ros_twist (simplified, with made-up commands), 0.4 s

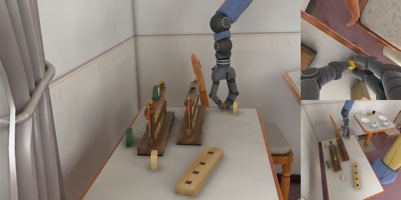R 484 -662 28, -3 -1 -100, -98 -21 3, 8, tips 0 -15 175, 15 16 177, -15 13 177. Base. Camera 978 854 541, -10 -95 -29, -99 12 -5

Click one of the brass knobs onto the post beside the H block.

twist: {linear: {x: 0.005, y: 0.002, z: 0.103}, angular: {x: 0.00, y: 0.00, z: -0.02}}
gripper: {position: 0.000}
thumb: {thumb_x: 0.000, thumb_y: 0.005, thumb_z: -0.005}
index: {index_x: 0.000, index_y: -0.008, index_z: -0.005}
middle: {middle_x: 0.000, middle_y: -0.002, middle_z: -0.002}
cmd_vel: {linear: {x: 0.000, y: 0.000}, angular: {z: 0.000}}
